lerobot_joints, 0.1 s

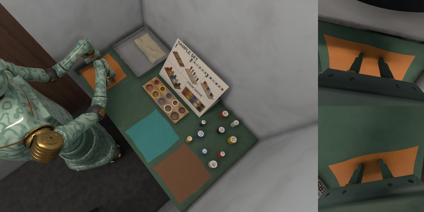R joints 48 -11 -49 62 66 -122 7, 475 45 14, 0 -1 -100, -99 11 0, 44. L joints 31 4 -6 86 63 -144 147, 495 236 17, -1 2 -100, 99 -10 -1, 44. Torso joints 345. Base. Camera 323 -626 1164, 23 25 -94, 72 -69 -1
{"right_j1.pos": 48.0, "right_j2.pos": -10.8, "right_j3.pos": -48.9, "right_j4.pos": 62.2, "right_j5.pos": 65.9, "right_j6.pos": -121.8, "right_j7.pos": 6.6, "right_grip.pos": 40, "left_j1.pos": 31.2, "left_j2.pos": 4.1, "left_j3.pos": -6.3, "left_j4.pos": 85.9, "left_j5.pos": 62.6, "left_j6.pos": -143.7, "left_j7.pos": 147.0, "left_grip.pos": 40, "t1.pos": 344.8, "forward.pos": 0.0, "left.pos": 0.0, "turn_left.pos": 0.0}

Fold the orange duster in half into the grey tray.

{"right_j1.pos": 48.0, "right_j2.pos": -10.8, "right_j3.pos": -49.0, "right_j4.pos": 61.8, "right_j5.pos": 65.7, "right_j6.pos": -121.2, "right_j7.pos": 6.3, "right_grip.pos": 40, "left_j1.pos": 31.2, "left_j2.pos": 4.3, "left_j3.pos": -6.5, "left_j4.pos": 85.6, "left_j5.pos": 62.4, "left_j6.pos": -143.1, "left_j7.pos": 146.7, "left_grip.pos": 40, "t1.pos": 344.8, "forward.pos": 0.1, "left.pos": -0.1, "turn_left.pos": 0.0}
